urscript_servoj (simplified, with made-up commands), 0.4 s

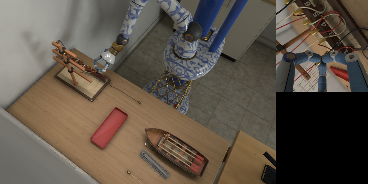R joints -93 -51 -141 116 -29 -19 -141, 488 -388 110, 75 -23 -61, -3 92 -39, 5, tips 0 -11 132, 8 5 132, -10 7 132. Torso joints 590. Base. Camera 964 155 1152, -42 -21 -88, -54 84 6
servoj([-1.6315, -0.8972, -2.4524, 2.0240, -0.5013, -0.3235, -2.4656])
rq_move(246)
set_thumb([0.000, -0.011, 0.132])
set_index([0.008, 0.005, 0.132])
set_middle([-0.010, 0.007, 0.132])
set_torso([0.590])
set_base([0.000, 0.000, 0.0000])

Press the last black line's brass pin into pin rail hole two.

servoj([-1.6723, -0.8955, -2.4744, 1.9823, -0.4741, -0.2326, -2.4495])
rq_move(255)
set_thumb([0.000, -0.007, 0.129])
set_index([0.007, 0.004, 0.131])
set_middle([-0.003, 0.001, 0.126])
set_base([0.000, 0.000, 0.0001])
